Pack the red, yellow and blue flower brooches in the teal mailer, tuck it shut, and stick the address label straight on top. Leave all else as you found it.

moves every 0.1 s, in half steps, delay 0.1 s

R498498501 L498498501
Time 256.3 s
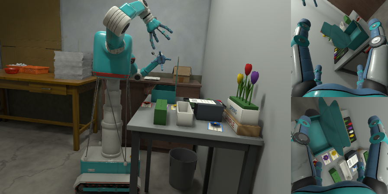C512 R524473533564573522537496407126t500427623i572500623m500572623r428500623e470464458 L533506633495511401402521508126t500573623i573500623m500427623r427500623e483544707

B499500502
B497500508
B495500517
B492500527
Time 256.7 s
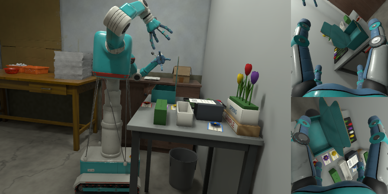C512 R525473534563574524539496408126t500427623i572500623m500572623r428500623e471464459 L531506634497511401402521506126t500573623i573500623m500427623r427500623e480544707

R498496501 B489501535
B486501542
B483502551
B481503560
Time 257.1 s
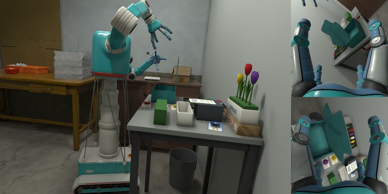C512 R526473541561574530548496412126t500427623i572500623m500572623r428500623e480464461 L522506641507511401402521495126t500573623i573500623m500427623r427500623e463544709

R498498501 L498496501 B480504569
B478504579
L499498503 B476505590
B474505599
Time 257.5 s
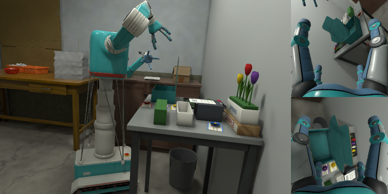C512 R525473553555573539561496421126t500427623i572500623m500572623r428500623e493463466 L505506651522511403404521480126t500573623i573500623m500427623r427500623e437544708

R500498500 B473506606
R501498502 L500498500500498500500 B474508610
R501498502500498500500 B474509612
B474509614
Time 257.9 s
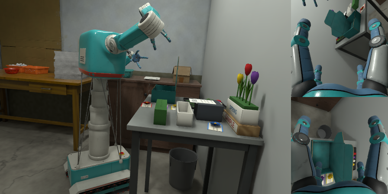C512 R523473570545574551578496438126t500427623i572500623m500572623r428500623e512463477 L481506661545511411412521458126t500573623i573500623m500427623r427500623e401544701

B474511613
B474512611
B473513610
B474515607
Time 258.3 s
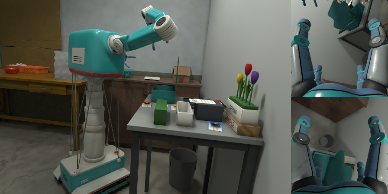C512 R518473587531574560591496458126t500427623i572500623m500572623r428500623e529463495 L456506666565511425424521438126t500573623i573500623m500427623r427500623e368544685

B475517603
R500498500 B477518599
B478519594
B479520587
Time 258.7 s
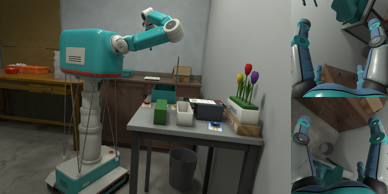C512 R510473601518573565597496478126t500427623i572500623m500572623r428500623e540463513 L433506665579511439438521424126t500573623i573500623m500427623r427500623e344544667

B481521581
R499498498 B483523574
B485524566
B487525559
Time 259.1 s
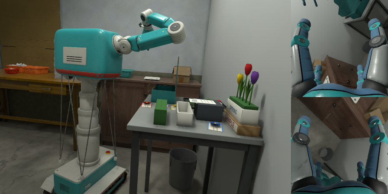C512 R504473610509573567600496491126t500427623i572500623m500572623r428500623e546463527 L419506663586511451449521416126t500573623i573500623m500427623r427500623e330544652

R500498500500502500500 L500498500500502500500 B490526547
R500498500 B492527534
B492528517
R501498496 B483528508
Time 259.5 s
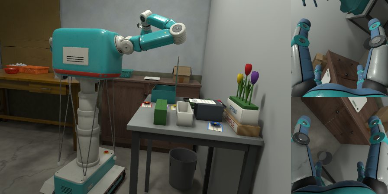C512 R501473616504574567600496498126t500427623i572500623m500572623r428500623e548463535 L412506663589511456455520413126t500573623i573500623m500427623r427500623e325544645

R499496492 L500496494 B468528508
B455526520
B446524523
B442523523
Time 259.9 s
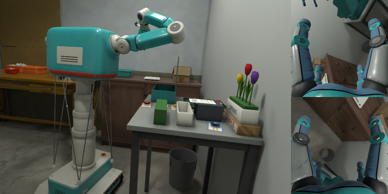C512 R496473597506573568600496495126t500427623i572500623m500572623r428500623e541464516 L409506646588511454453521414126t500573623i573500623m500427623r427500623e321544632

B445522523
B453522523
B465521523
B480521523
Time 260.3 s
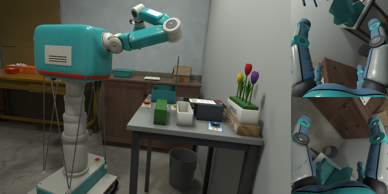C512 R489472580506573568600496495126t500427623i572500623m500572623r428500623e535464500 L402505629588511454453521414126t500573623i573500623m500427623r427500623e314544615

B491521520
B496521507
L502498499 B499521489
R499496492 B500521475
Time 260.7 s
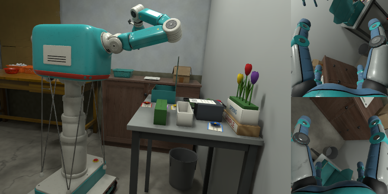C512 R488473583504573568600496498126t500427623i572500623m500572623r428500623e535464503 L400506630589511456455521413126t500573623i573500623m500427623r427500623e312544613

R499496498 B501521459
R501498497 L502498499 B503520451
B504519443
B505518433
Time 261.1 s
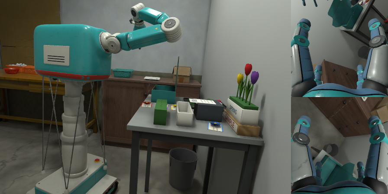C512 R493473575511574567599496488126t500427623i572500623m500572623r428500623e532464491 L409506631584511448447521418126t500573623i573500623m500427623r427500623e320544623

B506517427
L502498499 B506515420
R501498497 B507513413
B508511410
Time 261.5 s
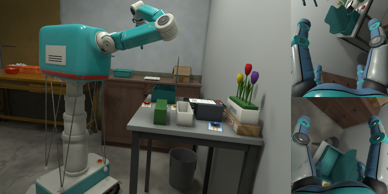C512 R498473559523573564595496470126t500427623i572500623m500572623r428500623e522465471 L427506630573511433432521429126t500573623i573500623m500427623r427500623e338544638

B509508408
B510506404
B511503403
B511501403
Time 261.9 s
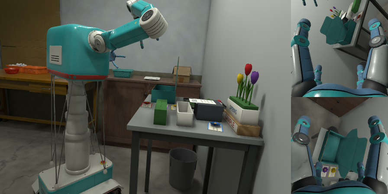C512 R501473538538574556585496448126t500427623i572500623m500572623r428500623e503465447 L449506624556511418418521447126t500573623i573500623m500427623r427500623e364544653

B512498405
L499496498 B514496409
B514493412
R502498499 L502498499 B514491416
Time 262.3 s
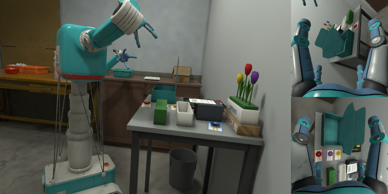C512 R499473515551573544568496427126t500427623i572500623m500572623r428500623e476465426 L471506611531511406406521471126t500573623i573500623m500427623r427500623e398544662

B514489424
B514486437
B513484446
B511483452
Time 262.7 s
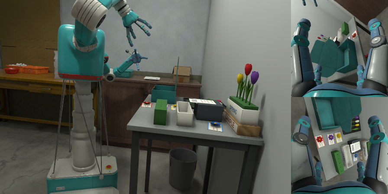C512 R492473494561573530548496412126t500427623i572500623m500572623r428500623e448465414 L490506594506511401402521496126t500573623i573500623m500427623r427500623e432544662

R500498500 B509481457
R500498500 B508479464
B506477469
B504476475
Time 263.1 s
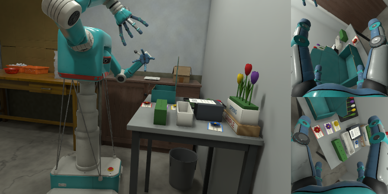C512 R486473482565574519532496405126t500427623i572500623m500572623r428500623e428465411 L501506581489511401403521513126t500573623i573500623m500427623r427500623e455544658

B503475482
R500498500 L498498501 B502473487
B500472491
B498472496
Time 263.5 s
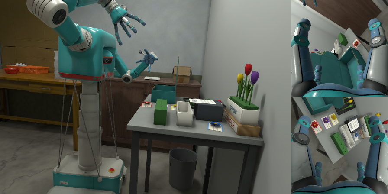C512 R484473478566574514525496403126t500427623i572500623m500572623r428500623e421465411 L505506575482511402404520520126t500573623i573500623m500427623r427500623e465544655

B497471497
hold
hold
R500500500 L500500500 B500500500
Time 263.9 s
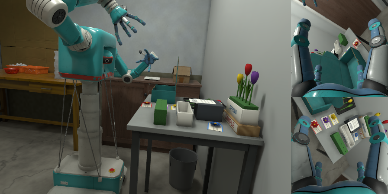C512 R484473478566574514525496403126t500427623i572500623m500572623r428500623e421465411 L505506575482511402404521520126t500573623i573500623m500427623r427500623e465544655

R498510501e512520498 L498510501e501508510
R504528501e525544498 L502530499e503520520
R495538497500500500500e520556497 L497538499e504530520
R491540497e504548499 L495538497e504534513
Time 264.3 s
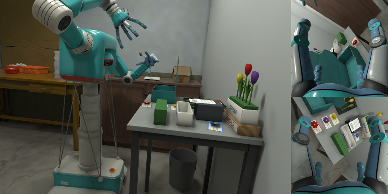C512 R484479478566574515525496403126t500427623i572500623m500572623r428500623e425473410 L505512576483511402404520519126t500573623i573500623m500427623r427500623e465548659

R497536499e494534500 L499534498e506534513
R501522502e494520502 L498522501e506524513
Re496506501 Le503508509
R496496501 L496496501
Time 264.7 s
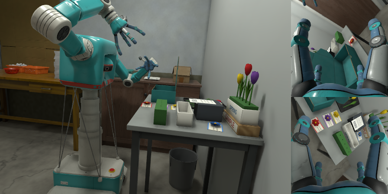C512 R484484478566574514525496403126t500427623i572500623m500572623r428500623e423477410 L505517575482511402404521520126t500573623i573500623m500427623r427500623e467553661

L499498503
R501500502
hold
Rt500500499i499500499m500499499r501500499
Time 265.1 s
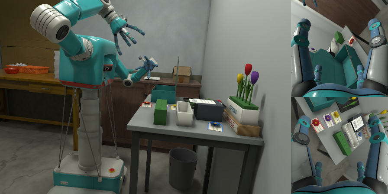C512 R484484478566574514525496403126t500427623i572500623m500572623r428500623e423477410 L505517575482511402404521520126t500573623i573500623m500427623r427500623e466552661

Rt500510503i488500504m500486504r512500504
Rt500511504i487500504m500485505r513500504
Rt500512503i487500503m500484504r513500503
Rm500484502
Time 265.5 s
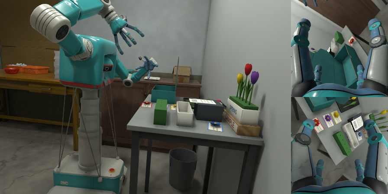C512 R484484478566574514525496403108t500438626i561500627m500559627r439500627e423477410 L505517575482511402404521520126t500573623i573500623m500427623r427500623e466552661

Rt500504500i494500500m500484502r506500500
Rt500505500i494500500m500484501r506500500
Rt500506500i494500500m500484500r506500500
Rt500507500i494500500m500484499r506500500
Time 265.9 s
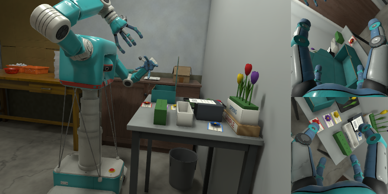C512 R484484478566574514525496403082t500445627i553500627m500540629r447500627e423477410 L505517575482511402404521520126t500573623i573500623m500427623r427500623e466553661

Rt500508499i495500499m500485498r505500499
Rt500508498i496500499m500485497r504500499
Rt500508498i496500499m500485496r504500499
Rt500508498i495500499m500485496r505500499
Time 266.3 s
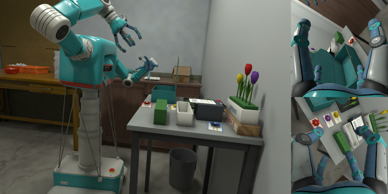C512 R484484478566574514525496403054t500455625i547500626m500523626r453500626e423477410 L505517575482511402404521520126t500573623i573500623m500427623r427500623e466553661

Rt500505498m500486494
Ri496500499m500486494r504500499
R497496499i496500498m500487493r504500498
R497494499i496500498m500487492r504500498
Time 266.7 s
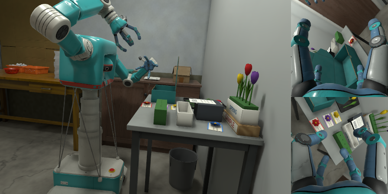C512 R484484478566574514525496403033t500460623i542500624m500506619r458500624e423477410 L505517575482511402404521520126t500573623i573500623m500427623r427500623e466553661

Rm500488492
Rm500488491
Rm500489490
R500500500m500490490 Lt500497500i497500500m500503500r503500500
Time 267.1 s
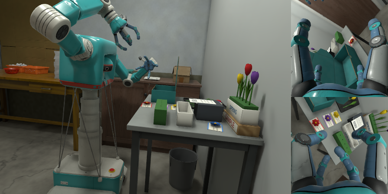C512 R484484478566574514525496403019t500460623i540500623m500492609r460500623e423477410 L505517575482511402404521520126t500573623i573500623m500427623r427500623e466553661

R508510497509504501500m500491489 L508494504505498503500t500489500i489500500m500511500r511500500
R520522491519510506500m500493491 L520492508511496507500t500488500i488500500m500512500r512500500
R534538482531518511500m500495492 L533488510517492513500t500490500i489500500m500511500r511500500
R546550472539522515500m500497493 L542486513520490516500t500493500i489500500m500511500r511500500
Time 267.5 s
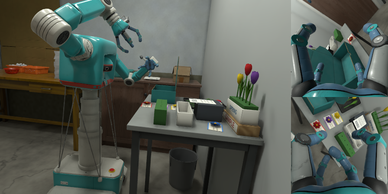C512 R488489476564574519517511402010t500460623i540500623m500483598r460500623e424484409 L509516577485517403403514518108t500561623i560500623m500440623r440500623e470548663

R554562459546528518500 L553484518525488519500t500494500i489500500m500511500r511500500
R559572449549532521500m500499495 L560482522530484521500t500495500i489500500m500511500r511500500
R559580451547534522500m500500495 L563480525533482523500t500495500i489500500m500511500r511500500
R560584459544536523500m500500495 L563480525533480523500t500493500i489500500m500511500r511500500
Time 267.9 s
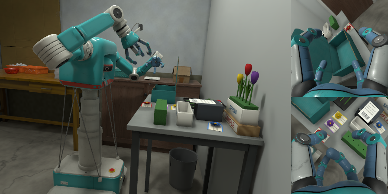C512 R501504466558574533491546411008t500460623i540500623m500482591r460500623e424504409 L522513582491536407400495508088t500554624i548500623m500452623r452500623e481535667

R560586484537536523500m500500495 L561482526533478523500t500492500i488500500m500512500r512500500
R562584515533534523500m500500495 L559482525533478523500t500491500i488500500m500512500r512500500
R563576542530534520500m500500495 L559482525532478521500t500492500i488500500m500512500r512500500
R562568559525534517500m500501495e571540523 L558482523532476521500t500491500i494500500m500506500r506500500
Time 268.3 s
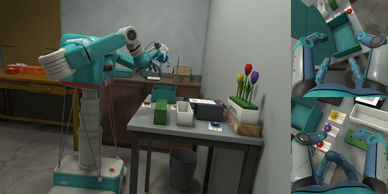C512 R515523468554575538460562433008t500460623i540500623m500482585r460500623e430511411 L536510587497557418403478489065t500544624i535500624m500465624r465500624e490519668

R563562570520534515500m500501495 L558482521534474518500t500488500i495500500m500505500r505500500
R565558573517534513500m500501495 L557480519534474518500i498500499m500502499r502500499
R564556571514534510500 L554482518531476517500t500494498i489500497m500511497r511500497
R563554568509532508500 L551482514528476514500t500497500i499500500m500501500r501500500
